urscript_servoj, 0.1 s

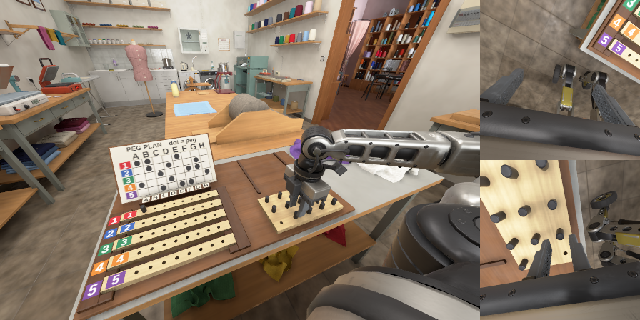R joints 80 99 -86 134 -92 85 -40, 268 -369 72, 0 1 -100, -97 25 0, 28. L joints -29 129 39 127 119 -74 55, 333 228 183, 0 0 -100, 0 -100 0, 110. Torso joints 346. Base. Head -36 33. Camera 112 -52 440, 68 -49 -55, -59 -81 0
servoj([1.3986, 1.7358, -1.4949, 2.3462, -1.6129, 1.4784, -0.7010]) # right
rq_move(190) # right
servoj([-0.5056, 2.2455, 0.6839, 2.2152, 2.0845, -1.2829, 0.9588]) # left
rq_move(0) # left
set_torso([0.346])
set_base([0.000, 0.000, 0.0000])
set_head([-0.6283, 0.5771])

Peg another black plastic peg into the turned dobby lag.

servoj([1.3942, 1.7456, -1.4977, 2.3428, -1.6169, 1.4748, -0.7125]) # right
set_base([0.000, 0.000, -0.0002])
